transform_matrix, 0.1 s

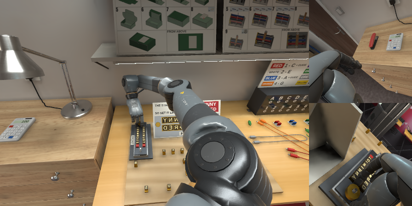R 520 -442 939, 1 0 -100, -82 57 -1, 17, tips 16 24 124, 26 69 125, 6 45 63, -14 42 57. L 570 208 1302, 0 0 -100, -100 0 0, 96, tips 17 13 122, 29 -106 123, 6 -107 125, -18 -107 121. Base. Head -51 38. Camera 106 -67 1494, 50 -62 -61, -78 -63 0
right matrix: -0.570 -0.822 0.009 0.520 -0.822 0.570 0.004 -0.442 -0.009 -0.005 -1.000 0.939; gripper: 0.017; thumb: 0.016 0.024 0.124; index: 0.026 0.069 0.125; middle: 0.006 0.045 0.063; ring: -0.014 0.042 0.057
left matrix: -0.001 -1.000 -0.002 0.570 -1.000 0.001 0.001 0.208 -0.001 0.002 -1.000 1.302; gripper: 0.096; thumb: 0.017 0.013 0.122; index: 0.029 -0.106 0.123; middle: 0.006 -0.107 0.125; ring: -0.018 -0.107 0.121
base: 0.000 0.000 0.000
head: -0.888 0.656

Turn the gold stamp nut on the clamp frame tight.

right matrix: -0.100 -0.995 0.001 0.516 -0.995 0.100 0.001 -0.444 -0.001 -0.001 -1.000 0.940; gripper: 0.021; thumb: 0.017 0.020 0.124; index: 0.025 0.071 0.125; middle: 0.006 0.045 0.069; ring: -0.014 0.042 0.061
left matrix: -0.001 -1.000 -0.001 0.570 -1.000 0.001 0.000 0.208 0.000 0.001 -1.000 1.303
head: -0.886 0.656
